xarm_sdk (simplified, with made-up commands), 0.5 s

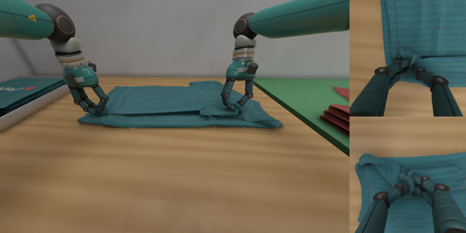R 504 -320 41, -32 7 -94, 27 96 -2, 1, tips 0 -3 145, 12 15 147, -12 15 146. L 616 153 35, 7 -2 -100, -27 -96 0, 1, tips 0 13 146, 12 -3 147, -12 -6 146. Base. Head -14 35. Camera 194 -21 260, 79 -20 -57, -24 -97 0
right.set_servo_cartesian([503.5, -320.0, 41.3, -179.0, -19.2, 164.1])
right.set_gripper_position(8)
right.move_thumb(0.0, -3.2, 145.2)
right.move_index(11.5, 15.1, 146.6)
right.move_middle(-11.5, 14.9, 146.2)
left.set_servo_cartesian([616.0, 153.0, 35.1, -179.7, -4.3, -15.9])
left.set_gripper_position(3)
left.move_thumb(0.0, 12.9, 145.8)
left.move_index(11.5, -3.2, 147.2)
left.move_middle(-11.5, -6.1, 146.4)
base.move(0.0, 0.0, 0.0)
head.move(-14.1, 35.1)

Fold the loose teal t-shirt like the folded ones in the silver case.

right.set_servo_cartesian([485.3, -316.1, 49.3, -179.2, -24.3, 163.8])
right.set_gripper_position(0)
right.move_thumb(0.0, 26.3, 124.5)
right.move_index(11.5, -11.1, 134.7)
right.move_middle(-11.5, -9.7, 134.8)
left.set_servo_cartesian([598.1, 159.9, 41.6, -179.6, 1.7, -15.9])
left.set_gripper_position(0)
left.move_thumb(0.0, -19.5, 126.0)
left.move_index(11.5, 21.8, 132.3)
left.move_middle(-11.5, 17.6, 132.9)
